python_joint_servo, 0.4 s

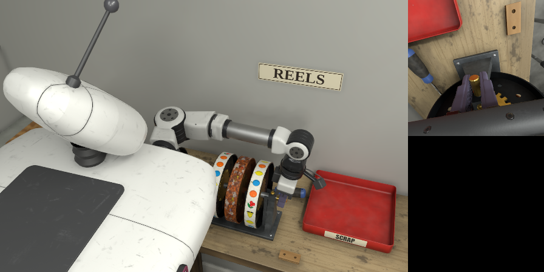R joints -16 99 88 110 80 97 -1, 603 -263 124, 1 15 -99, -100 4 0, 14. Torso joints 654. Base. Camera -238 -374 1009, 74 30 -60, 34 -94 -6
arm.servo_j([-0.281, 1.735, 1.531, 1.914, 1.398, 1.701, -0.021])
arm.gripper.move(0.014)
torso.move(0.654)
base.move(0.000, 0.000, 0.000)

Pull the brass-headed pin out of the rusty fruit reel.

arm.servo_j([-0.091, 1.737, 1.555, 1.758, 1.401, 1.692, -0.053])
arm.gripper.move(0.000)
base.move(0.000, 0.000, -0.002)
